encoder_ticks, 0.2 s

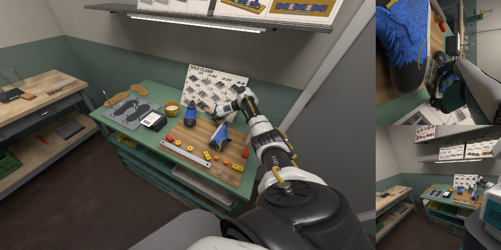R joints 35 46 52 83 -76 -121, 542 -535 85, 59 -12 -80, 20 98 1, 34, tips 13 22 124, 27 80 126, 6 61 121, -10 43 56, -22 42 51. Torso joints 415. Base. Head -30 45. Camera 65 -46 670, 61 -35 -71, -50 -87 0
2452,2576,2642,2995,1182,672,34,13,22,124,27,80,126,6,61,121,-10,43,56,-22,42,51,415,0,0,2048,1706,2559

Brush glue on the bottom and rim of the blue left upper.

2459,2584,2638,2994,1178,675,19,21,49,116,22,53,121,6,61,122,-10,43,56,-21,41,52,415,0,0,2048,1707,2559
